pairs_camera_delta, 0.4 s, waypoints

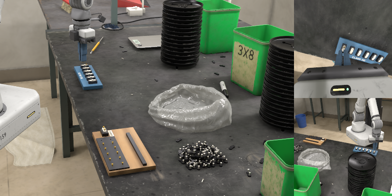R -249 -156 1686, -3 91 41, 66 33 -68, 4. Camera 1385, 3 -91 -42

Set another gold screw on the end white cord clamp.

position x=+0 y=+8 z=+4 rotation rx=+0.0 ry=+0.1 rz=+0.1 grip=-4
